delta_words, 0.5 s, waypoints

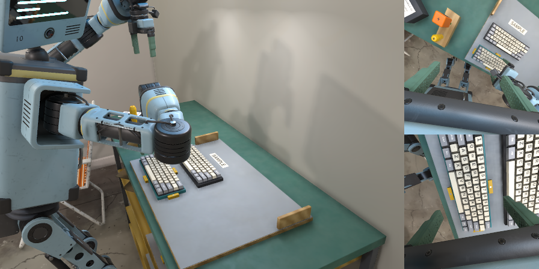R -193 512 995, 0 100 1, 89 0 45, 110. L -235 200 1198, 0 100 0, 66 0 -75, 110. Base. Camera 1516, -2 43 90, 100 5 0

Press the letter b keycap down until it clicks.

done
